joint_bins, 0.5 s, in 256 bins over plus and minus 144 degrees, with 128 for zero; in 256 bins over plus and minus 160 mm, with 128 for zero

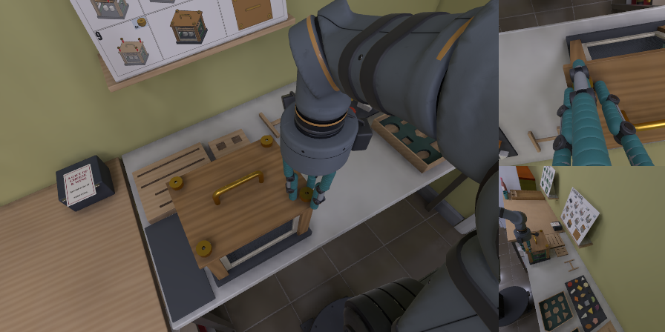R joints -62 71 -3 118 -22 78 115, 375 100 211, -1 0 -100, -57 82 0, 34. Torso joints 756. Base. Camera 192 273 670, 53 -19 -82, -46 -89 -9

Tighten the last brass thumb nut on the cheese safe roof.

134 121 125 131 128 128 73 69 128 128 128 128
